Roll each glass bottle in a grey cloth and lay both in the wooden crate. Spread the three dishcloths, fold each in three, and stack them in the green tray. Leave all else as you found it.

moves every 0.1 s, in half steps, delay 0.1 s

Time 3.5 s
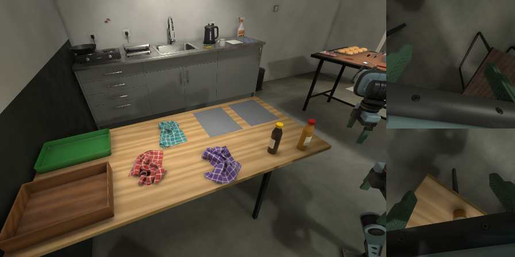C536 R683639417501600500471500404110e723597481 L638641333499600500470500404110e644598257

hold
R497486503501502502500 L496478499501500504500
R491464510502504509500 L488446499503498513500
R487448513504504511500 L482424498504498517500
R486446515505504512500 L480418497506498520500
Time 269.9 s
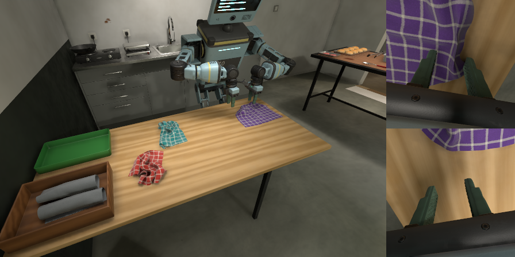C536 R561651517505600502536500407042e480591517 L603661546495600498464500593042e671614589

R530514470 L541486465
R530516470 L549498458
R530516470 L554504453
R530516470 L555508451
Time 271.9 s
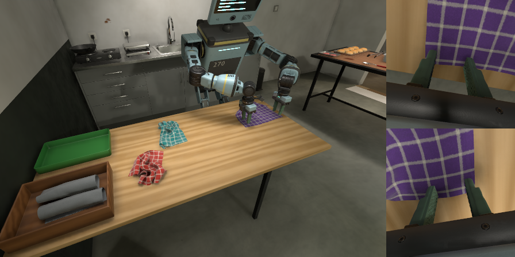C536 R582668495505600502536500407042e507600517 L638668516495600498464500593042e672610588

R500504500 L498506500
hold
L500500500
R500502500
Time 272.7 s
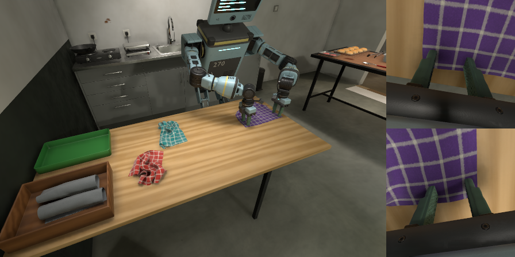C536 R582672495504600502536500407042e507602518 L638672516495600498465500593042e671612588

R500510500 L500510500
R500512500500500500494 L500508500500500500494
hold
L500510500
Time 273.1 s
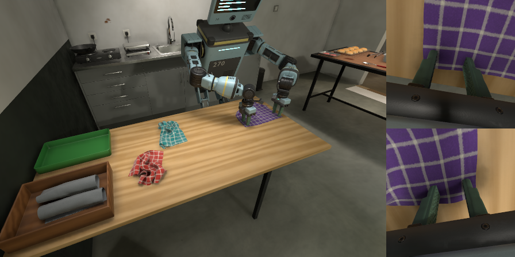C536 R582672495505600502536500407036e508602518 L638672516495600498465500593036e671612588

R500510498
R500508498500500500495 L500508500502500500495
hold
R498508500500500500494 L500508500502500500494
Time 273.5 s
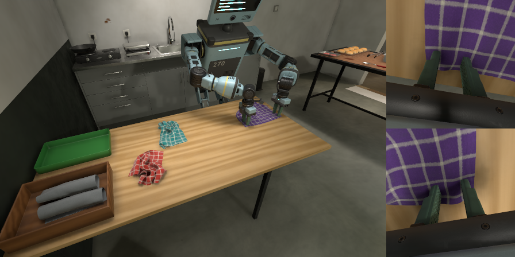C536 R582672495504600502536501407031e508602518 L638672516495600498464500593032e671612588

hold
R498510500500500500495 L500510500500500500495
L500508500
R498508500500500500494 L500508502502500500494
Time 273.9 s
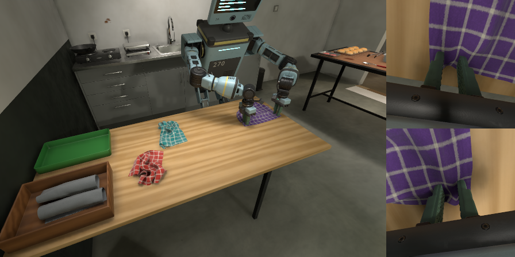C536 R582672495504600502536500407021e508602518 L638672516495600498464500593021e671612588

hold
R499510498500500500495 L500510500502500500494
hold
R499510498500500500497 L500508500500500500497
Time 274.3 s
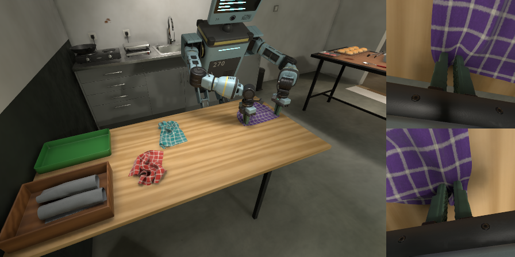C536 R582672495505600502536500407011e508602518 L638672516495600498464500593010e671612588

hold
R498510500500502500497
L502510500
R498508500
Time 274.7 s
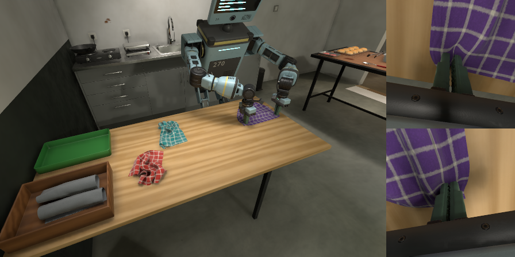C536 R582672495505600502536500407002e507602518 L638672516495600498464500593005e671612588

R498510500
L502508500
hold
L500510500502500500495
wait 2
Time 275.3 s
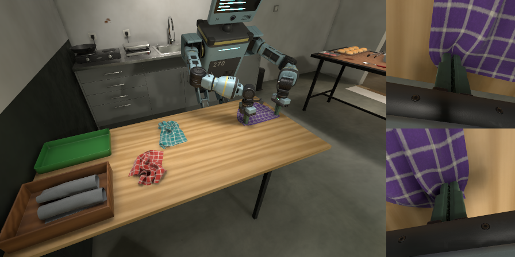C536 R582672495505600502536500407002e507602518 L637672516495600498465500594002e671612588

L502508500
hold
hold
L502510500
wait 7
R498512500
L502508500
R498510500
L502510500
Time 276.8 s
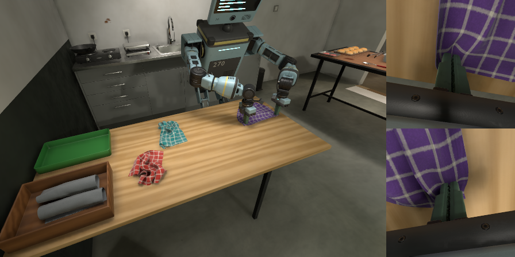C536 R582672495505600502536500407002e507602518 L637672516495600498465500594002e671612588

hold
hold
hold
hold
hold
hold
hold
hold
hold
R498512500
hold
R498510500
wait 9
R498512500
hold
R498510500
hold
hold
hold
hold
hold
hold
hold
hold
R496484501 L502484500
R495458503 L502458500
R495438503 L500438502
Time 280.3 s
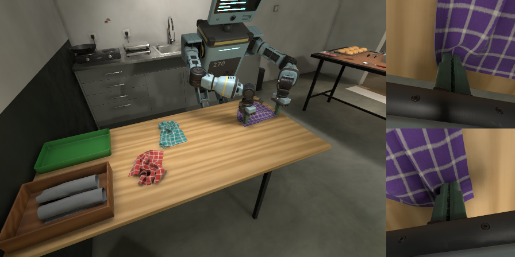C536 R582670495505600502536500407002e507602518 L638669516495600499465500594002e671611588

R494436507 L496438509
R493436511 L495438513
R492438517 L494438517
R491438522 L493438521
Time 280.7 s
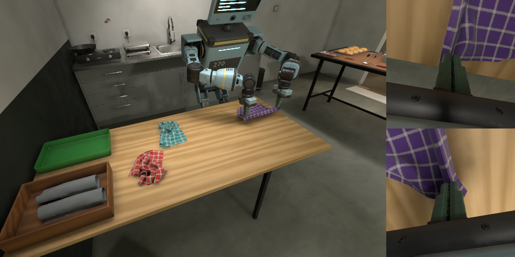C536 R580656497505600502536500407002e504595516 L637655518495600498464500593002e674606588

R488438524 L492438525
R490438524 L492438527
R490438524 L492438527
R490440526 L492440527
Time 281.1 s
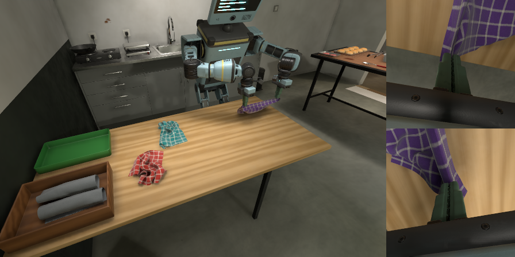C536 R578642502505600501536500407002e500588515 L635642523495600498464500593002e677600590

R487442528 L491442529
R486448534502500500500 L490448535e516462510
R485450536 L487452538e518458512
R484454539 L486454540e517460514
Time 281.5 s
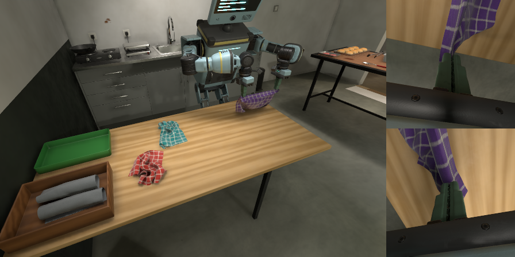C536 R575630509505600502536500407002e496583515 L633629530495600498464500593002e680594591

R484456541 L486456542e517458516
R483460543 L483458543e511462513
R483458543 L483458545e511458515
R481460545 L483462545e512456517
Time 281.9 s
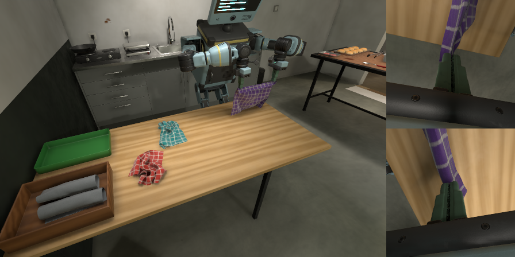C536 R572620518505600502536500407002e493578515 L629620539495600498464500593002e683585594

R480464549 L482464549e509466514
R479468553 L481468553e509482514
R478474557 L480474557e507484514
R477480562 L477480560
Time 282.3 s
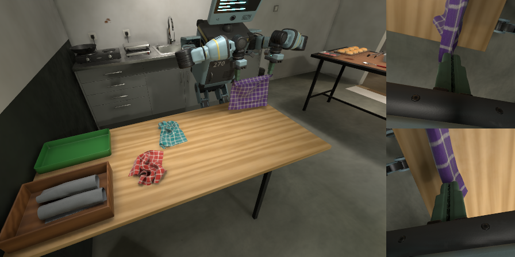C536 R568612528505600502536500407002e490574516 L625612550495600498464500593002e686578598

R477484560e489480504 L477484560
R485490538 L486490540
hold
hold
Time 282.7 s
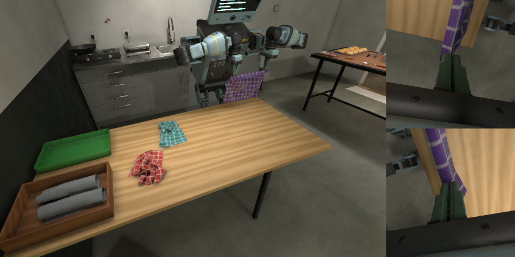C536 R564610539505600501536500407002e488570516 L621609560495600498464500593002e687576601

hold
hold
hold
hold
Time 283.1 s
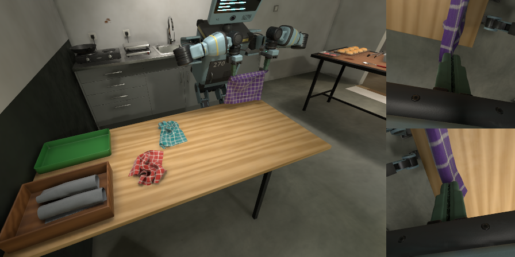C536 R564610538505600502536500407002e488570516 L621609560495600498464500593002e687576601

hold
hold
hold
hold
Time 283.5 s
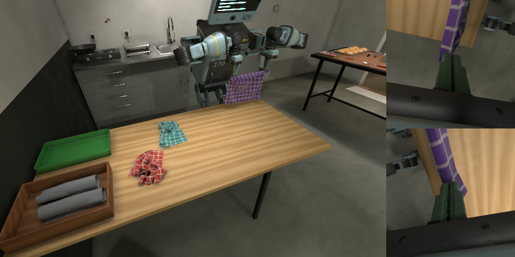C536 R564610538505600502536500407002e488570516 L621609560495600498464500593002e687576601

hold
hold
hold
hold
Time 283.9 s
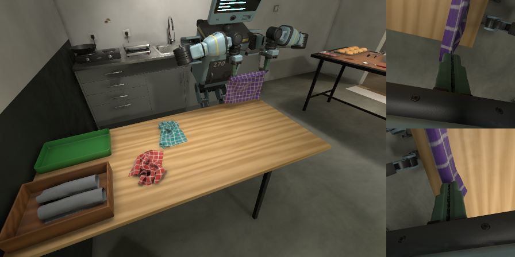C536 R564610538505600502536500407002e488570516 L621609560495600498464500593002e687576601

hold
hold
hold
hold
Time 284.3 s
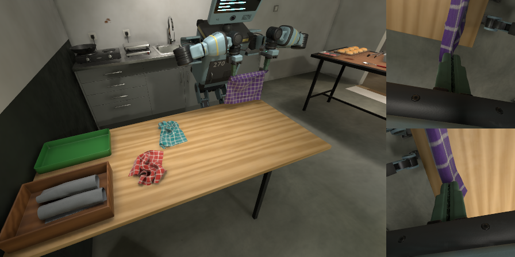C536 R564610538505600502536500407002e488570516 L621609560495600498464500593002e687576601

hold
hold
hold
hold
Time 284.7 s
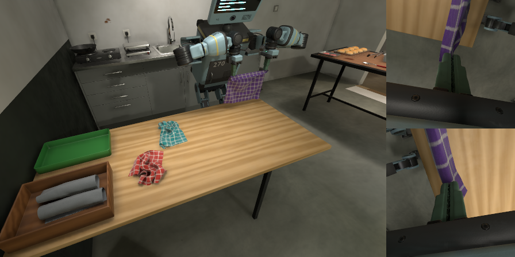C536 R564610538505600502536500407002e488570516 L621609560495600498464500593002e687576601

hold
hold
hold
hold
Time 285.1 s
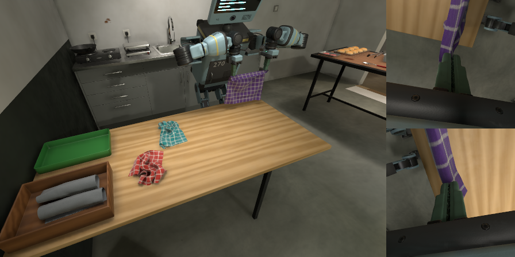C536 R564610538505600502536500407002e488570516 L621609560495600498464500593002e687576601

hold
hold
hold
hold
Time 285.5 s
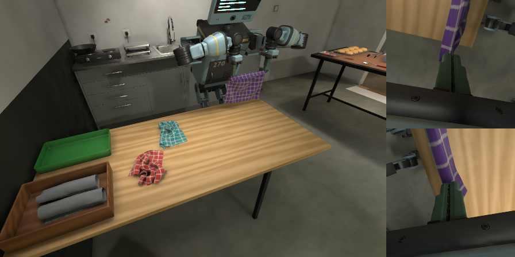C536 R564610538505600502536500407002e488570516 L621609560495600498464500593002e687576601

hold
hold
hold
hold
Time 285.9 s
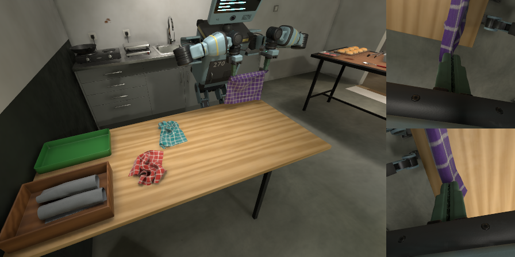C536 R564610538505600502536500407002e488570516 L621609560495600498464500593002e687576601

hold
hold
hold
hold
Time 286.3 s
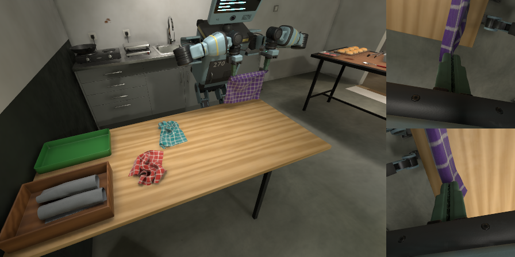C536 R564610538505600502536500407002e488570516 L621609560495600498464500593002e687576601

hold
hold
hold
hold
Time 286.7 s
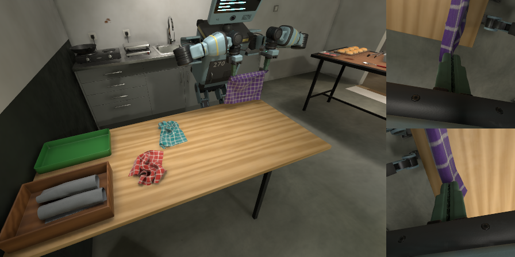C536 R564610538505600502536500407002e488570516 L621609560495600498464500593002e687576601

R501516494 L501516494
R505534489 L505534489
R506542483 L506542485
R507538479 L509538480
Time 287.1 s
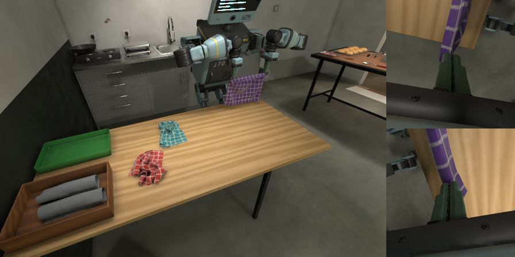C536 R565614537504600502536500407002e488572516 L622614558495600498464500593002e687578601

R508536473 L510536474
R512534468 L512534468
R513534462 L515534462
R514532458 L516534459
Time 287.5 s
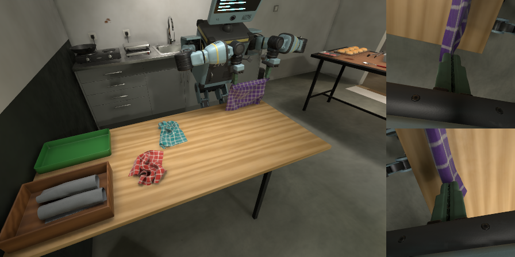C536 R567622531505600502536500407002e489577516 L624622552495600499464499593002e687582600

R517532457 L516532459
R516532459 L516530459
R514532458 L516530459
R514532460 L516532459e494508490
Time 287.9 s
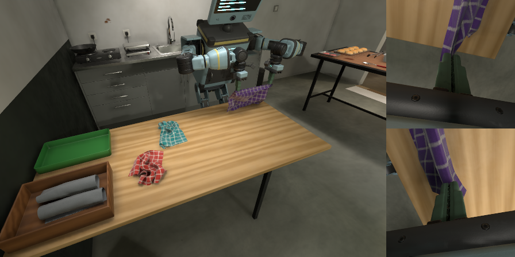C536 R570629522504600502536501407002e491581515 L628629543495600499464499593002e685586598

R514530460 L516532461
R513532462 L515532462
R513532462 L515532464
R513532464 L515532464
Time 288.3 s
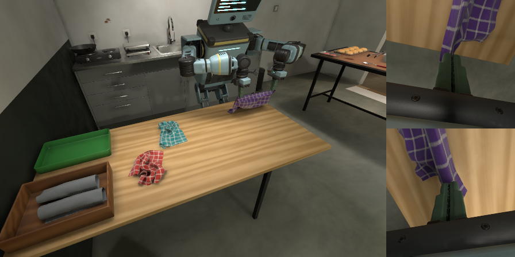C536 R573636513505600503536501407002e493585515 L631636535495600499464499593002e683589595

R513532464 L515532464
R513534464 L515534464
R513532464 L515532464
R513532464 L515532464
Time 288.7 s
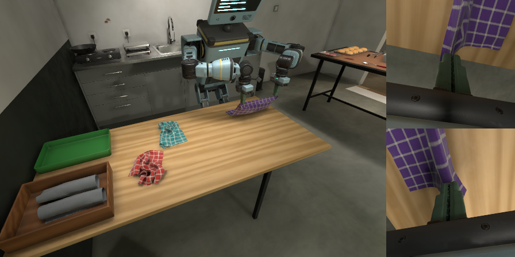C536 R577643506505600503536501407002e497588515 L634643527495600499465499593002e681592592

R513532464 L515532464
R513532464 L513534464
R513534464 L515534464
R513534464 L515534464
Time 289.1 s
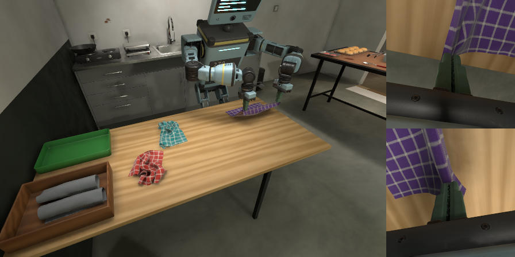C536 R580650498505600503536501407002e501592515 L637650519495600499465499594002e677595588

R513534464 L515534464
R513536462 L515536464
R513538464 L515538464
R513538464 L515538464
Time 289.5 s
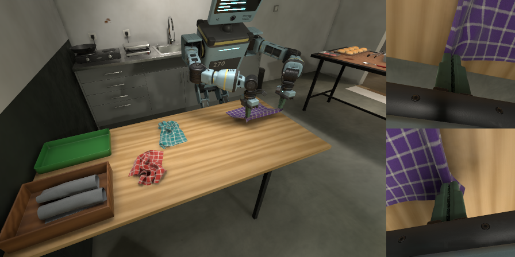C536 R583658490505600503536501407002e507595516 L640658511495600499465499594002e673598584

R513538462 L513538464
R513538462 L513538462
R515536462 L515538462498500500500
R513534464 L515534464
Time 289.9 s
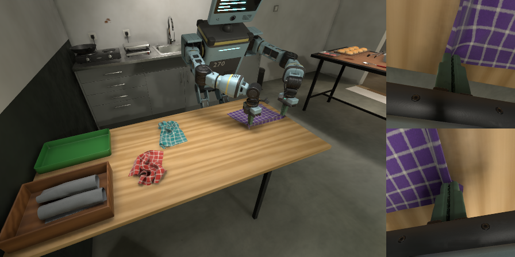C536 R586666482505600503536501407002e515599518 L643666503495600499465499594002e666601579

R508522477 L509522478
hold
hold
hold
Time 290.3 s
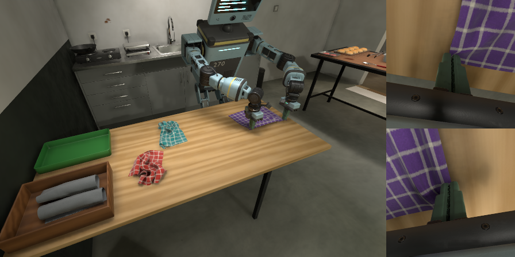C536 R587670479505600503536501407002e522601521 L644670500495600498465500594002e660603576

R500500500
hold
R500498500 L502498500
R500490502 L500490502
R497480505 L499480506
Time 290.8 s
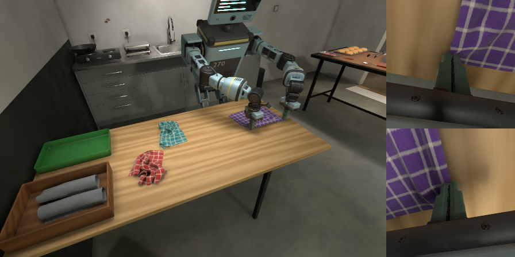C536 R587670479505600503536501407002e522601520 L644670500495600498465500594002e661603576

R496474507 L498476508
R496476507 L496474507
R498474508 L496474507
R498472508 L496472509
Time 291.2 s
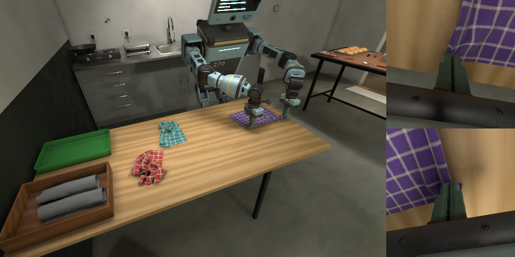C536 R587665480505600502536500407002e519599519 L643664501495600498465500593002e663601577

R498470510 L496472509
R496474509 L496472509
R499484506 L499482506
R500494502
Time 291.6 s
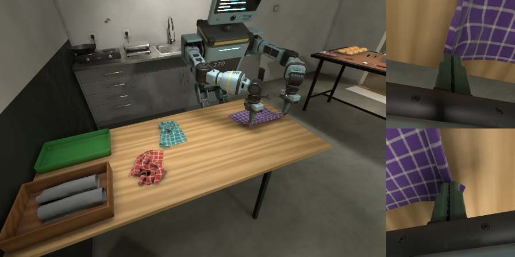C536 R586659482505600502536500407002e516596518 L643658503495600498464500593002e666598579

hold
hold
hold
R501510494 L501510496
R502520490 L502522490
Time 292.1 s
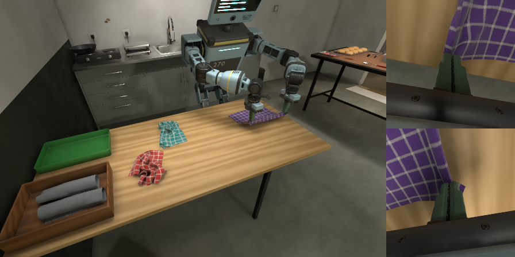C536 R586659482505600502536500407002e516596518 L643658503495600498464500593002e666598579

R503526488 L503528488
R503524488 L505526489
R502522492 L503522495
R501520496 L500518498
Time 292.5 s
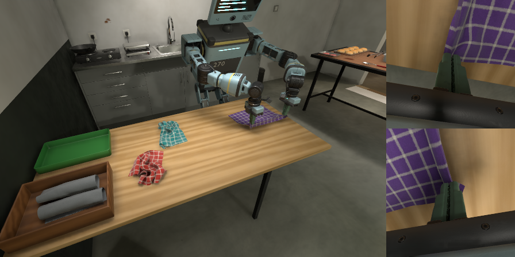C536 R587663480505600503536501407002e519598519 L643663501495600498465500594002e663600577

R500518500 L500518500
R498520500 L500520502
R497524503 L499524506
R496528507 L498526508
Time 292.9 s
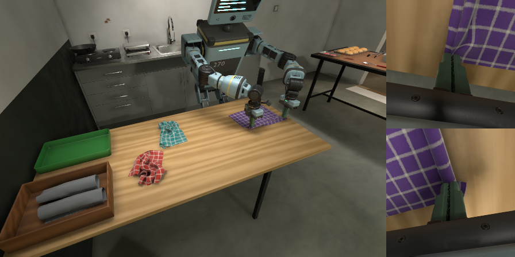C536 R587667480505600503536501407002e520600520 L643668501495600498465500594002e662602577

R497518505 L499518506
hold
R500500500
hold
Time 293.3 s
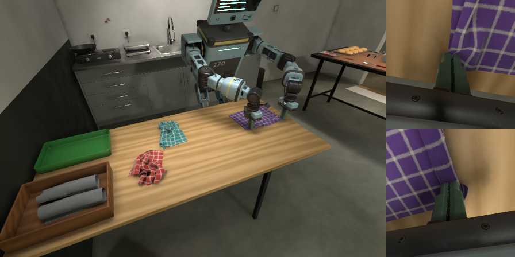C536 R587671481505600502536500407002e520602520 L643671502495600498465500594002e662604577

L502502500
hold
R500502500
hold
R499502498500500500507 L502502500500500500510
R501502494 L503502497500500500507
R504502491500500500509 L504502491500500500513
R507500489 L503500488
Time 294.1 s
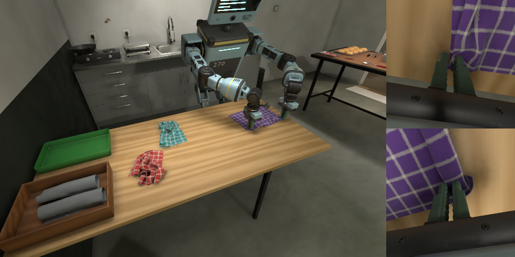C536 R586672480505600502536500407007e520602520 L643671502495600498464500593009e662604577

R506500485498500500509 L503500488500500500509
R506502485 L503500488
R505502487500500502508 L503502488500500500508
R505502489 L503502486
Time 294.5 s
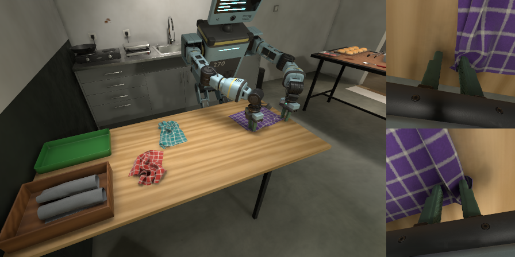C536 R588672477505600502536500407025e524602521 L644671499495600498464500593026e660604576

R507502487500500500508 L503500486500500500508
R506504485 L505500489
R505504487 L505502489
hold
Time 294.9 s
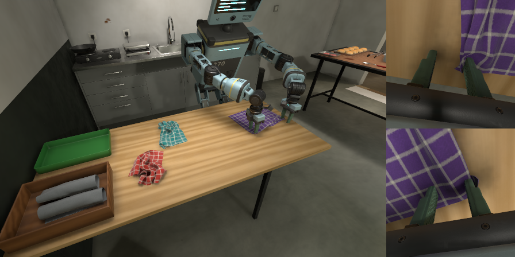C536 R589672475505600502536500407041e530602523 L645671497495600499464499593042e656603573

hold
hold
R497488503 L500486500
R497472505 L500472502
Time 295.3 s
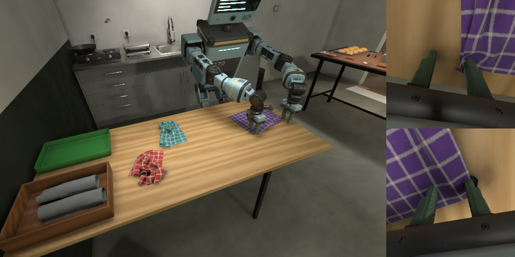C536 R589672474505600502536500407041e531602524 L645671496495600499464499593042e655603573

R496460507 L498464501
R497460512 L497464503
R496462509 L499464504
R496464507 L500468502
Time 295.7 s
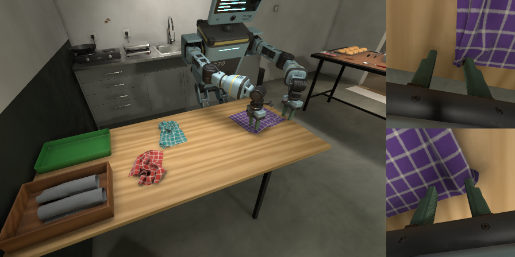C536 R589665475505600502536500407041e525598521 L645665496495600498464500593042e658600573

R499478506 L500482502
hold
L500500500
hold
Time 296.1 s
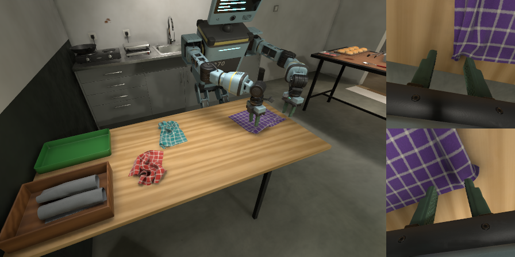C536 R588660476505600502536500407041e523596520 L645660497495600498464500593042e659598574

R499500504500498500488 L497500503500500500488
R489502522500496500500 L483500527500498500500
R478504540500494500500 L469502552500494500500
R473502551500494500500 L462502565500494498500
